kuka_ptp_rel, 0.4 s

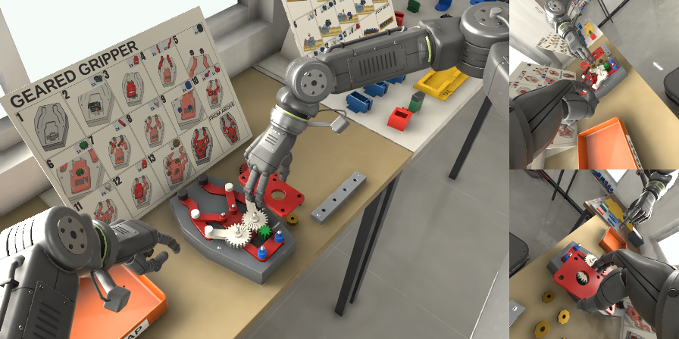R joints 97 53 -105 103 118 -50 -46, 487 -139 95, 0 0 -100, 11 99 1, 56, tips 13 5 105, 20 74 106, 6 73 105, -9 36 47, -18 35 43. L joints 97 48 -99 95 120 -58 -46, 517 126 137, 0 0 -100, -10 100 0, 0, tips 27 -65 79, 24 -92 102, 4 -33 53, -8 -32 49, -19 -32 46. Torso joints 605. Base. Camera 200 315 701, 40 -57 -72, -81 -59 1

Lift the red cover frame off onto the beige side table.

R: PTP_REL {A1 -3.58, A2 5.95, A3 1.44, A4 -5.62, A5 3.43, A6 -4.79, A7 -12.06}
R: GRIP(41.2)
L: PTP_REL {A1 0.00, A2 -0.06, A3 0.00, A4 -0.07, A5 0.01, A6 -0.01, A7 0.00}
